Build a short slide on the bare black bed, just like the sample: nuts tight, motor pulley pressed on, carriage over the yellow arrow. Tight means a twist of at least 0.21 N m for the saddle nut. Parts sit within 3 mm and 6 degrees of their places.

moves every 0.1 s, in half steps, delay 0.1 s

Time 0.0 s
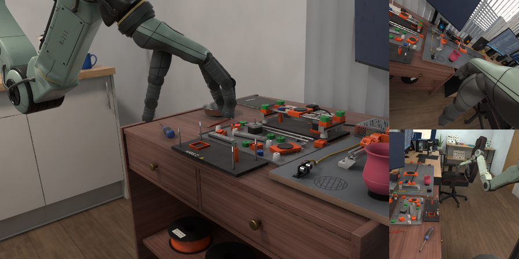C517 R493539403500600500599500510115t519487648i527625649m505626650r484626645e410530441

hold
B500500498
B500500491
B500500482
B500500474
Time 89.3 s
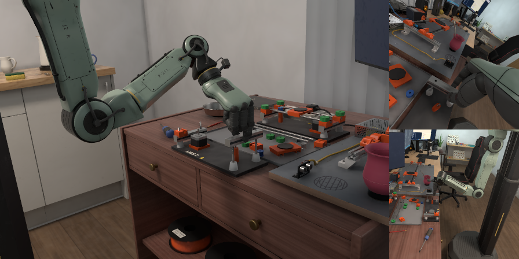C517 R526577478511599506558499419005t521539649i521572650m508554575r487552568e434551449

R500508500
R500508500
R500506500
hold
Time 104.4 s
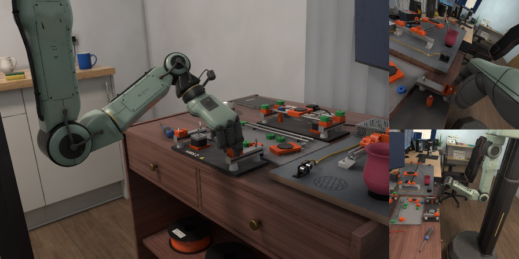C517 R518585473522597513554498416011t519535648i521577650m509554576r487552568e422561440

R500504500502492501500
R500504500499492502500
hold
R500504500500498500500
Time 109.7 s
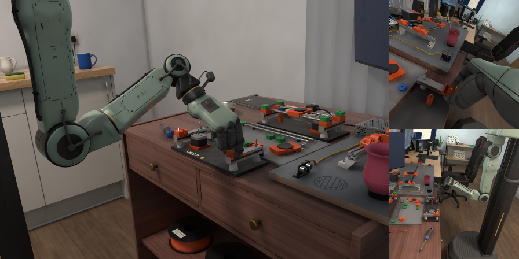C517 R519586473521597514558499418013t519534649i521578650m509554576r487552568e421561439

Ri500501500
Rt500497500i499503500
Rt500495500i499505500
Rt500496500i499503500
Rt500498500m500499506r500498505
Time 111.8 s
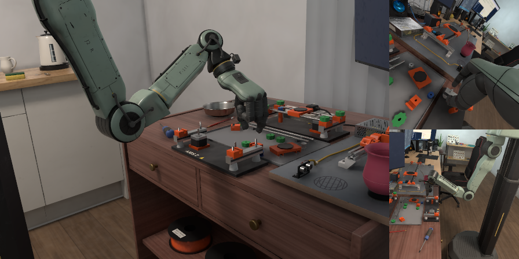C517 R538575494504600503566500425016t519532649i520581650m508552590r487548580e452556464

R524548526497496505500
R506558509
R498556499
R499542497
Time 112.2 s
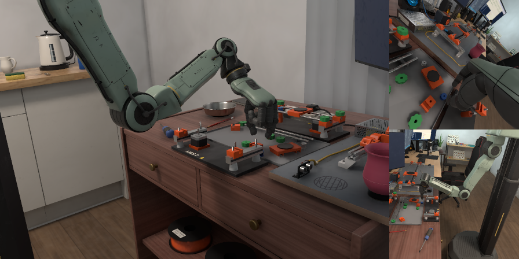C517 R544584501499600499568500427016t519532648i520581650m508552590r487548580e457553468

R498522499
R498508499
hold
hold
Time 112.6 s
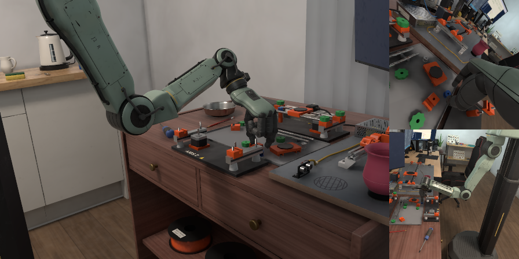C517 R543590501500600500568500427016t519532648i520581650m508552590r487548580e455554467

R500516500
R499530502500498500500t500501500i500498500
R497534501t500503499i500496499m500500499r500500499
R500526500t500501500i500498500m500501500r500500499
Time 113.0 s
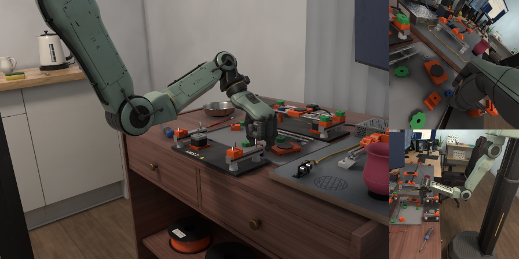C517 R543594501500600500569500428016t519532649i520581650m508552590r487548580e454555466

R500514500t500502500i500497500m500500499
R500504500t501505499i501494499m500500498r500500498
Rt501508499i501491498m500500496r500500496
Rt501512497i502488496m500500496
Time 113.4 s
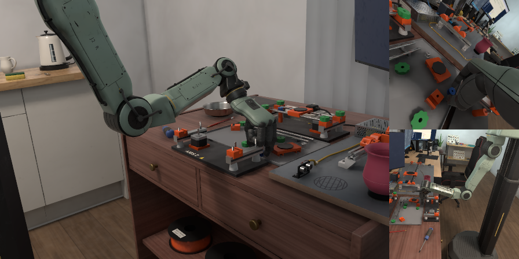C517 R543597501500600500569500428011t520534648i521577650m508552589r487548579e454555466

Rt501511497i502490497m500500496r500500496
Rm500500496r500500497
Rt501511497m500500496r500500497
Ri501490497m500500496r500501497
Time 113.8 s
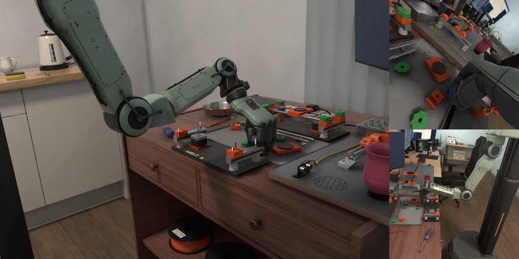C517 R543597501500600500569500428006t520538647i522574649m508553583r486549574e454555466

Rm500500496r500501497
Rr500501497
Rm500500497r500501497
R500498500
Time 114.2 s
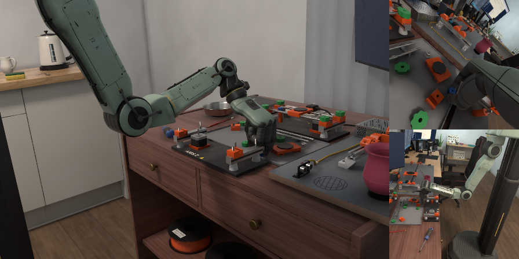C517 R543597501500600500569500428006t519538647i522574649m508553579r486550571e454555466

R500482500t503511497m500501498r500501498
R500460500
R500442500
R500436500
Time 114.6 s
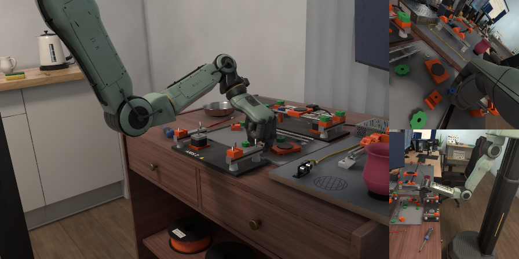C517 R543593501500600500569500428006t520538647i522574649m508554576r486551568e454555466

R493434496500494500500
R482440488500486500500
R455462470499474502500
R434488455499466502500
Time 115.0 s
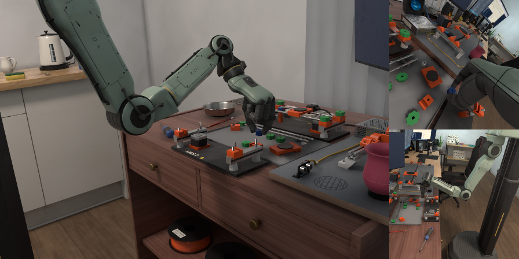C517 R541579500500600501573500431006t520538647i522574649m508554576r486551568e454555466

R430502453500464500500
R438504460500466500500
R454504471500474500500
R472504481499484502500
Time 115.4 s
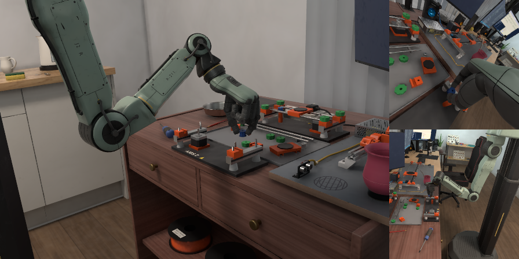C517 R527577490500600501588500453006t520538647i522574649m508554576r486551568e439560453

R485504490499492502500
hold
hold
hold
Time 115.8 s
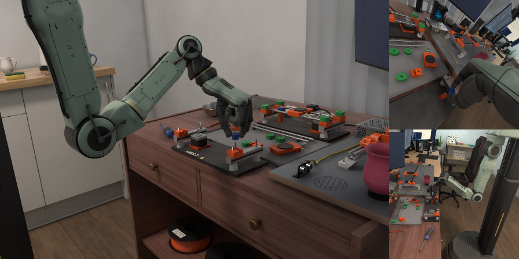C517 R523578488500600500592500460006t520538647i522574649m508554576r486551568e434561449

R500502500
R500506500
R498510499499500502500
R498512499
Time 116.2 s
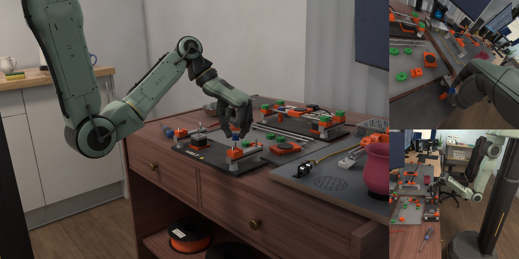C517 R523579488500600500591500460006t520538647i522574649m508554576r486551568e434561449

R500512500
R500510500
R500510500
R500510500
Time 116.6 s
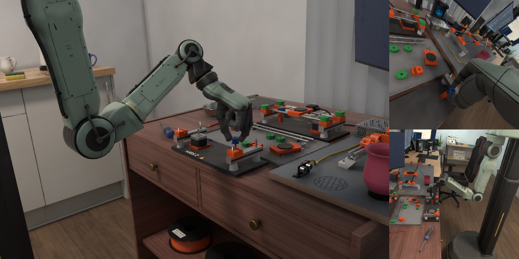C517 R523581487499600500591501460006t520538647i522574649m508554576r486551568e433561448

R500510500
R500508500
R500510500
R500510500
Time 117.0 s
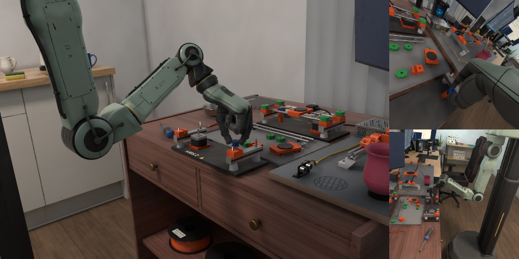C517 R523583488499600500592501460006t520538648i522574649m508554576r486551568e432561448

R500508500t502507499i501494499
R500504500t500501500i500499500
Rt500499500i500501500
hold
Rt500499500i500501500
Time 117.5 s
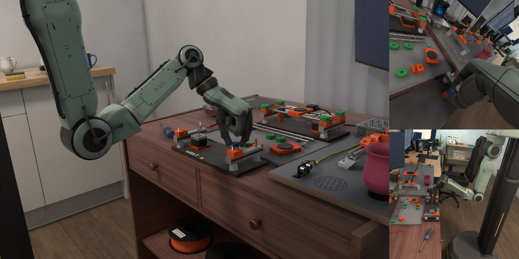C517 R523585488499600500591501460008t520537648i522575649m508554576r486551568e432561447

hold
hold
hold
R501482513500498500500t500499500i499501500
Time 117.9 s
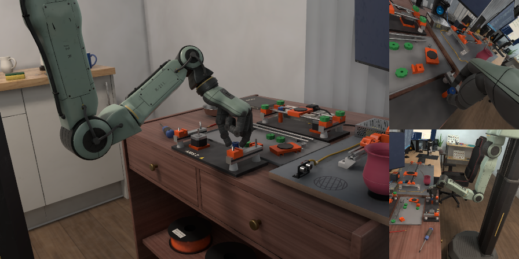C517 R523585487499600500591501460010t520536648i522576649m508554576r486551568e432561447

R503466531t500495500i499505500m500499502r500499502
R507478561500496500500t500491500i499509500m500500503r500498506
R511500587500494500500t500491500i499509500m500499509r500499506
R512510600500492500500t500494501m500498509r500499507
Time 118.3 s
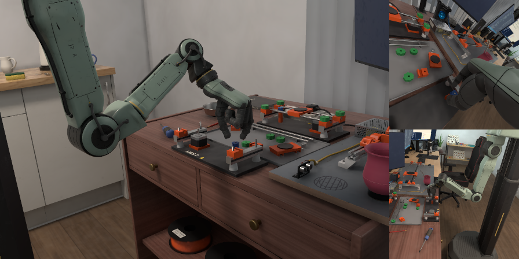C517 R524581495499600500592500461016t519532648i521580649m508553578r486550570e436560452

R513512603500492500500i499503501m500499509r500499506
R512510600501492498500
R510510599503492499500r500500503
R512510600503492499500m500501502
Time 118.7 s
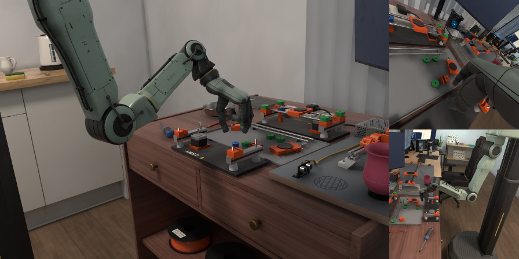C517 R527583517500600499594500467025t519526649i520587650m508552588r487548578e444558463

R514510601503492499500
R512510600503492499500
R512510600503492499500
R512510600501492498500
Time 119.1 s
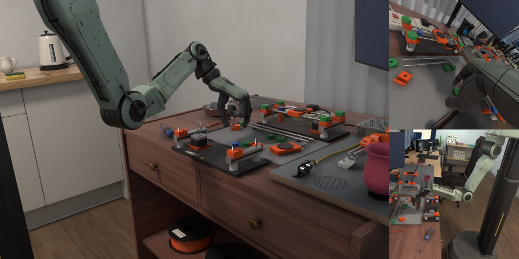C517 R529586539500600499596500472025t519526649i519587650m508552590r486549580e451552477

R513510596501494498500
R512510583503494499500
R508508566503494499500
R506504545
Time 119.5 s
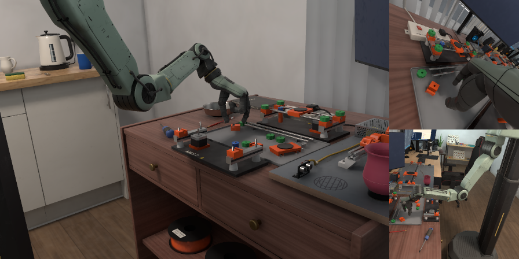C517 R532588560500600499597500477025t519526649i520587650m508553590r486549580e456544491

R503502531503498499500
R504502527
R504502522500498500500
R503502514500498500500
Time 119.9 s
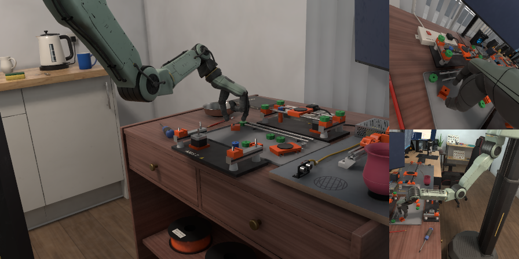C517 R533589568500600500598500479025t519526649i520587650m508553590r486549580e458540497

hold
hold
hold
R501516498
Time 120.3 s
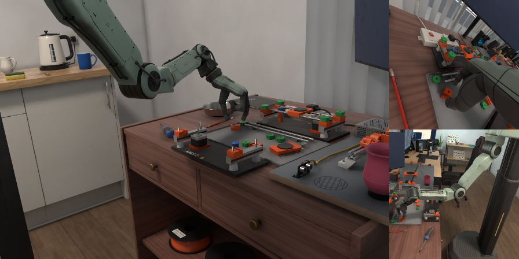C517 R533589570500600500598500480025t519526649i520587650m508553590r486549580e459539498

R502532501t500501500i500498500
R500534500
R500526500
R499516497t500501500
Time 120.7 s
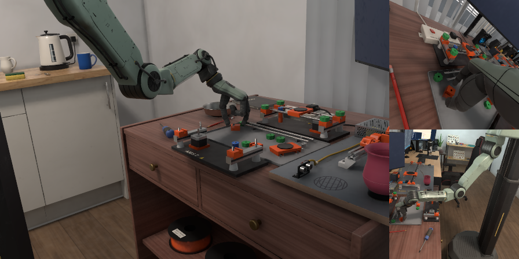C517 R533594570500600500598500480024t519526649i520586650m508553590r486549580e459539498

hold
hold
Rt500502500i500496500
R500500500500498500500t500506500i501493500
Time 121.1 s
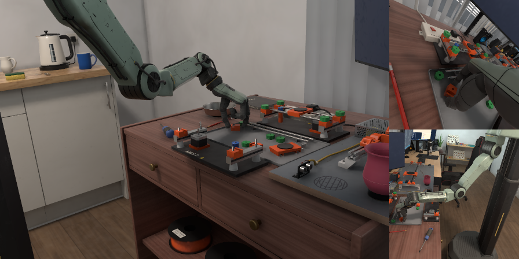C517 R533596570500600500598500480023t520527649i520585650m508553590r486549580e458539498

Ri501493500
Rt500505500i501493500
Rt500503499i500495499
Rt500510498i501489497m500500497r500500497
Rt501516496i502484495m500499496r500500496
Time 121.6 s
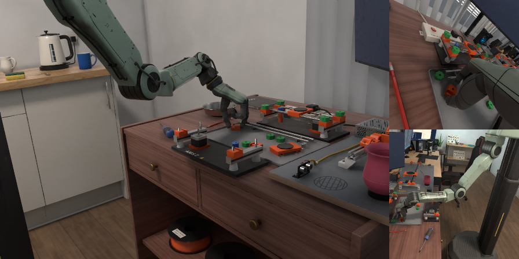C517 R533596570500600500598500481017t520530649i520580651m508553590r486549580e458539497

Rt502518495i503483495
Rt502520495i503483495m500500496r500500497
Rt502519495m500500496r500500497
Rm500500496r500500497
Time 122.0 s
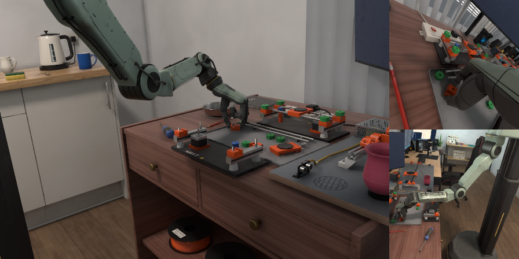C517 R533596570500600500598500481015t519531649i521578650m508552586r487549576e458539497

Rm500500496r500501497
Rm500500496r500501497
R501496498
R501480488500496500500m500500496r500501497
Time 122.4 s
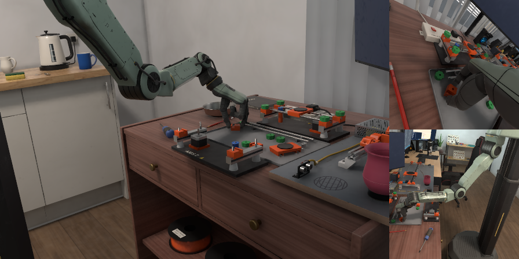C517 R533596570500600500598500481015t519531649i521578650m509552580r486550572e458539497

R501464474500492500500
R501466448500486500500
R503474425500480500500m500502499r500501498
R505480411500476500500
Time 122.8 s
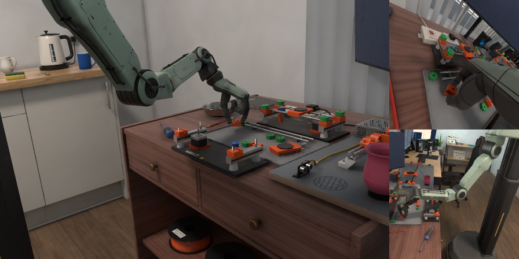C517 R533590564500600500599500487015t519531649i521578650m509552576r486551569e457544491

R505480407500474500500
R504482401500472500500
R504480401499472502500
R505480400499474502500
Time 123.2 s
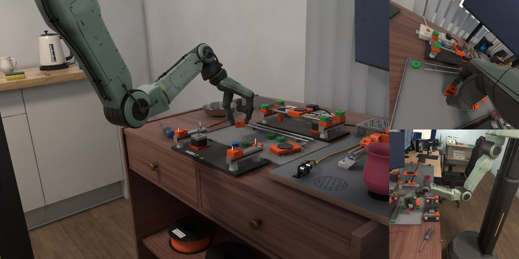C517 R534586543501600500600499506016t519531649i521578650m509554576r486551567e451554473

R507480401500474500500
R504480401500472500500
R504478401500472500500
R506480402499474502500
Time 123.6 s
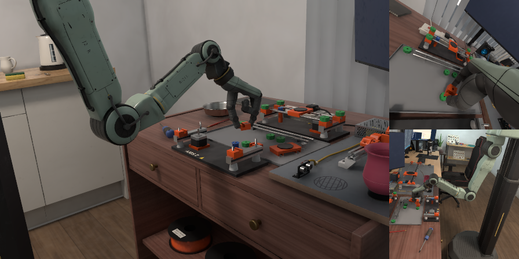C517 R535581521501600501596499527016t519531649i521578650m509554576r486551567e446558459

R506480402497474501500
R506480402497472501500t503518495
R505480404499474502500
R503488420500478500500
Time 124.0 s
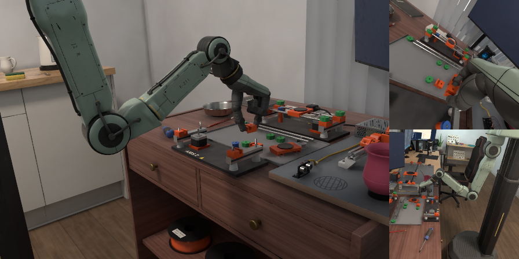C517 R536577500500600500588499547016t520531649i521578650m509554576r486551567e442560450

R503498439500482500500
R502504465
R502502487497498501500
hold
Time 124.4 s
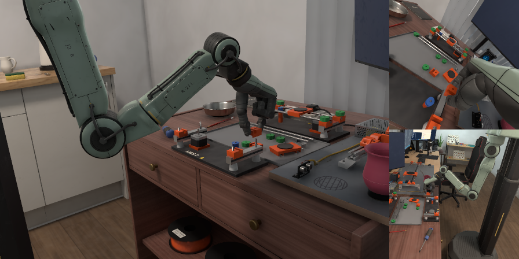C517 R537575486501600501581499558016t520531649i521578650m509554576r486551567e442560447

hold
hold
R500504500
R500508500
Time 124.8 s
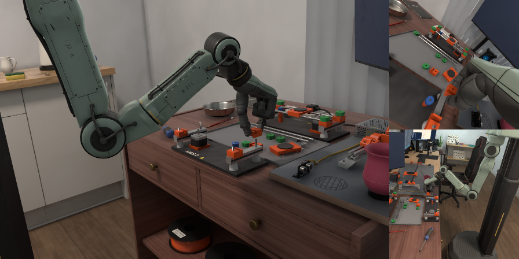C517 R537575486501600500581500558016t520531649i521578650m509554576r486551567e442560447

R500510500
R501510498
R501510498
R500510500
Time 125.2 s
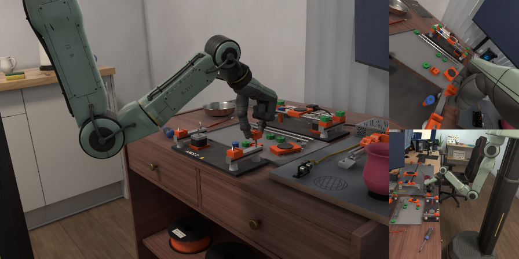C517 R537577486500600500581500558016t520531649i521578650m509554576r486551567e441560446

R500510500
R500508500
R500508500
R500510500
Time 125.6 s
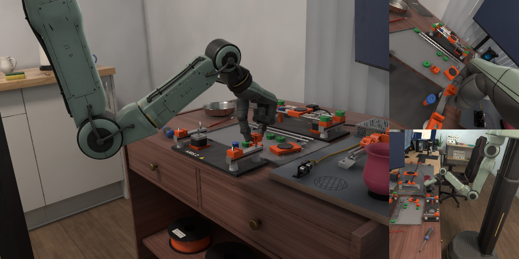C517 R537579485500600500581500558016t520531649i521578650m509554576r486551567e440560446

R499510502500498500500
R499510502
R500510500
R500510500
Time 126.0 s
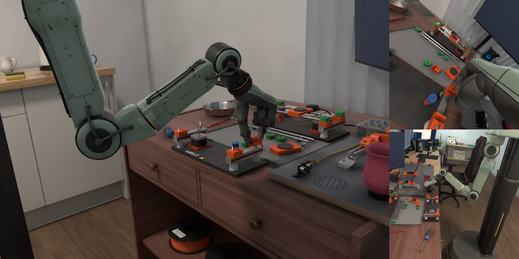C517 R537582486500600500581500559016t520531649i521578650m509554576r486551567e439560446

R500510500
R500510500
R500510500
R500510500
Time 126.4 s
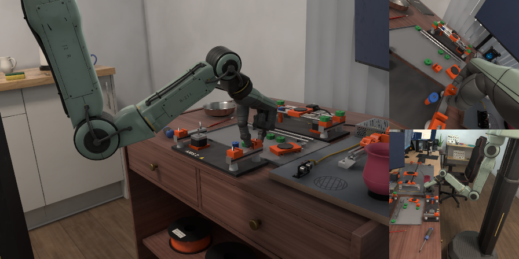C517 R537584486500600500581500559016t520531649i521578650m509554576r486551567e438561446

R500508500
hold
hold
Rt501512498i501489497
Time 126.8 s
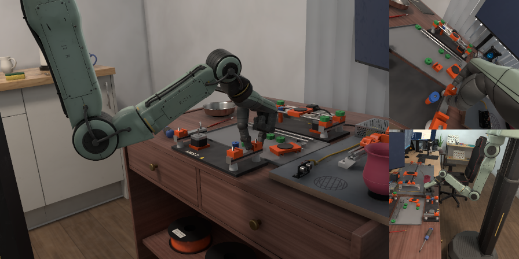C517 R537585486500600500581500559016t520531648i521578650m509554576r486551567e438561446

Rt500503500i500497500
Rt500499500i500501500
hold
Rt500499500
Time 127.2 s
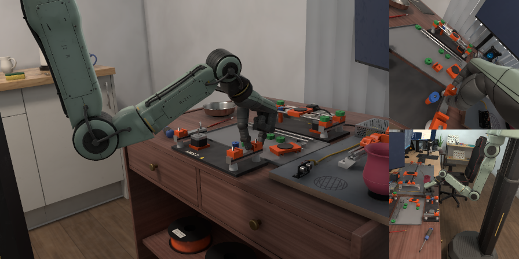C517 R537585486500600500581500559018t520530649i521580651m509554576r486551567e438561446

Rt500499500i500501500
Rt500496500i500503500
Rt500494500i499507500m500499505r500498504
Rt499493500i499505500m500499507r500499506
Rt499494500i499503499m499500507r500499506
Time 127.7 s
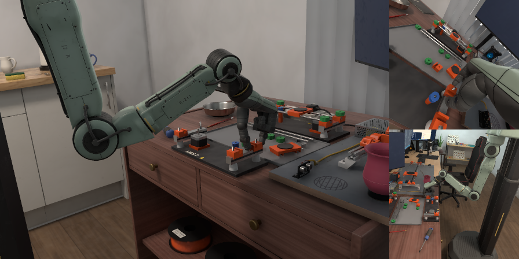C517 R537585486500600500581500559023t520527649i520585651m509553578r487550569e438561446

Rm499500507r500499507
Rt499497500m500500503r500499506
Ri500499500m500500503r500499505
Rm500500503
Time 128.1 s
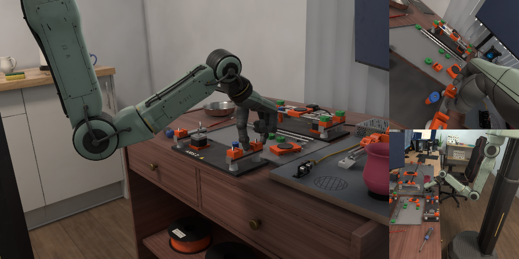C517 R537585486500600500581500559028t520523648i520587650m508553586r487549578e438561446

Rt500499500
Rr500500501
Rt500500501m500500502
R500494500
R500472500t500501500
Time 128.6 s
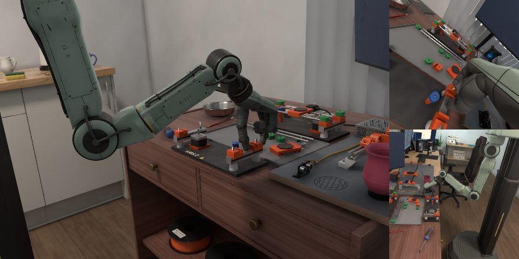C517 R537585486500600500581500559027t519523649i520586650m508553589r487549580e438561446

R502458511497502498500t500503500i500498500
R506472541491506496500i499500500
R513498569486510493500t500506499i500496499m500500499r500500499
R518522587482512488500t500502500i500499500m500499500r500499500
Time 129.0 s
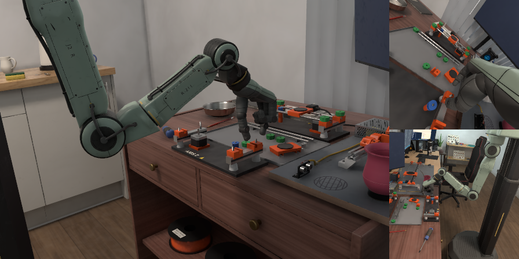C517 R538579491503600495583501556025t520525649i520586650m508553590r487549580e441560448

R519536590482512488500t500503500i500497500m500499500
R516536581483512489500t500499500i500502500m500500501
R511530566488510489500t500502500i500499500
R506522548491506492500t499500500i500501500r500501500
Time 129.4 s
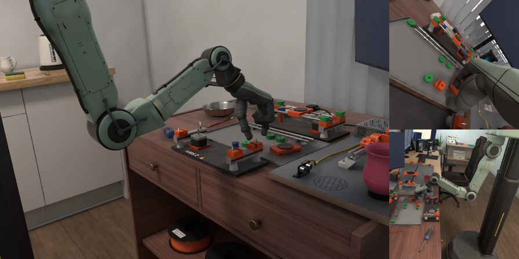C517 R542586509509598481588501548021t520528649i520584650m508552590r487548580e445559455

R504514529494504494500t500501500
R503508514
hold
Ri500499500
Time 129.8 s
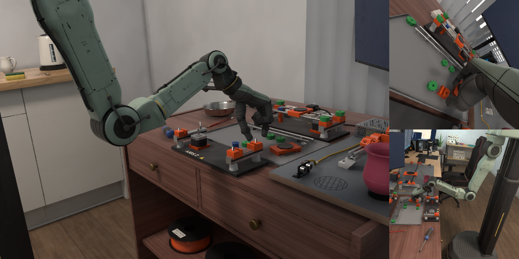C517 R543589514512597477589500545021t519528649i520585650m508552590r487549580e447558459

hold
R500504500
R500520500
R500532500t500501500i500499500
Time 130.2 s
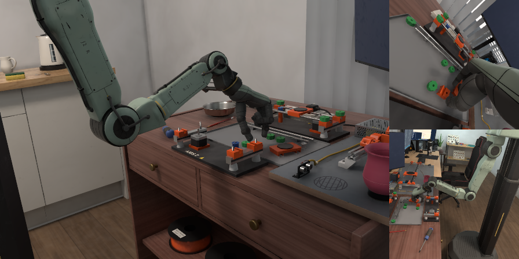C517 R543590514512597477589500546020t519529649i520584650m508552590r487549580e446558459

R500534500t500503500i500498500
R498526499t500500501i499501500
R498514499t500499500i500501500
Rt500505499i500495499m500500499r500500499
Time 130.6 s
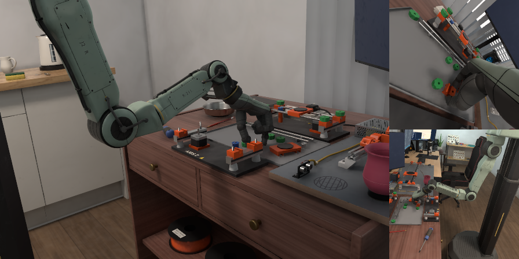C517 R543596514512597477589500546019t519530649i520584650m508552590r487549580e445558458

Rt500501499i500498500m499500500r500499500
Rt500503500
Rt500503501i500498501
Ri500496500
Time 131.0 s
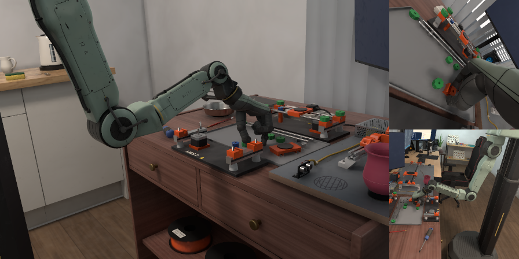C517 R543596514512597477589500546016t519532648i520582650m507552590r487548580e445559458

Rt500504500m501500500
Rt500506500i501494500
Rt500503499i500498500
Rt500509498i501492498m500500498r500501498
Rt501515495i502486495m500499496r500500496
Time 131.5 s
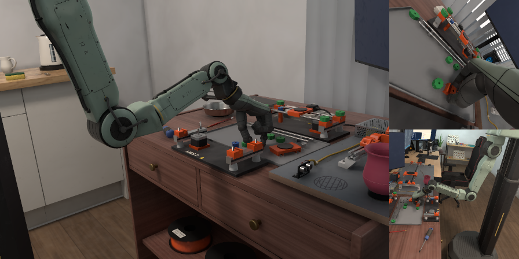C517 R543596514512597477589500546011t520535649i520579651m508552590r487548580e445559458

Rt502517495i503483495
Rt502517495m500500496r500500496
Rm500500496r500500497
Rm500500496r500500497
